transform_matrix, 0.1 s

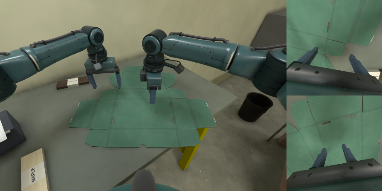R 519 -35 65, 0 0 -100, -100 0 0, 50. L 596 160 56, -1 -7 -100, 0 100 -7, 101. Base. Head 0 42. Camera 113 0 428, 74 0 -67, 0 -100 0
right matrix: 0.001 -1.000 0.003 0.519 -1.000 -0.001 0.000 -0.035 0.000 -0.003 -1.000 0.065; gripper: 0.050
left matrix: -1.000 -0.002 -0.008 0.596 -0.001 0.998 -0.070 0.160 0.008 -0.070 -0.998 0.056; gripper: 0.101
base: 0.000 0.000 0.000
head: 0.001 0.731

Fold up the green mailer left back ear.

right matrix: 0.002 -1.000 0.005 0.519 -1.000 -0.002 0.002 -0.033 -0.002 -0.005 -1.000 0.049
left matrix: -1.000 -0.002 -0.008 0.596 -0.001 0.998 -0.070 0.158 0.008 -0.070 -0.997 0.044
